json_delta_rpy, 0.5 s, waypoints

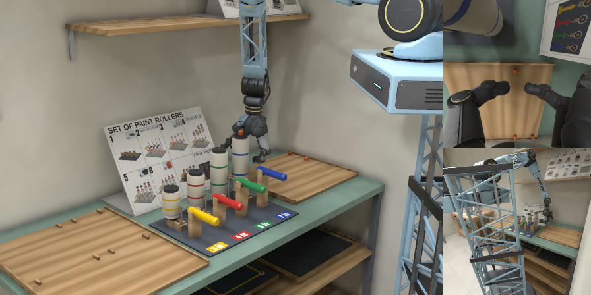R 394 -560 99, 3 -3 -100, 69 -73 4, 26, tips 0 -26 157, 30 123 158, 0 23 160, -30 122 159. Base. Camera 507 1262 750, 0 -95 -32, -100 0 1

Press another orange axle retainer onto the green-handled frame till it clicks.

{"arm": {"position": {"x": 0.4, "y": -0.4, "z": -51.0}, "rotation": {"roll": -0.3, "pitch": -0.4, "yaw": -0.3}, "thumb": {"thumb_x": 0.0, "thumb_y": -0.2, "thumb_z": 0.3}, "index": {"index_x": 0.0, "index_y": 1.8, "index_z": -1.3}, "middle": {"middle_x": 0.0, "middle_y": 0.1, "middle_z": 0.6}, "ring": {"ring_x": 0.0, "ring_y": 3.9, "ring_z": -3.9}}, "base": {"forward": 0.0, "left": -0.1, "turn_left": 0.0}}
